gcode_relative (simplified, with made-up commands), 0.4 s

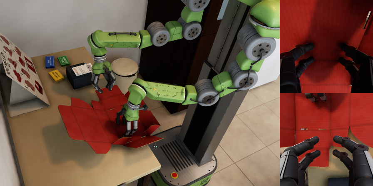R 541 -180 113, 0 34 -94, 100 1 0, 30, tips 18 -23 146, 18 23 147, -18 23 146, -18 -23 147. L 521 26 21, 21 1 -98, 3 100 1, 58, tips 18 39 147, 18 -35 145, -18 -37 147, -18 38 147. Base. Camera 937 717 1062, -40 -59 -70, -87 47 11

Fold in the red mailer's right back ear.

T1 G91 G1 X0.0 Y-0.5 Z0.2 A0.0 B0.2 C-1.0 S30.7
T2 G91 G1 X0.0 Y0.0 Z0.0 A0.0 B0.0 C0.0 S62.7
T2 M100 (thumb) -0.2 -1.2 -0.1
T2 M100 (index) 0.0 -2.6 1.4
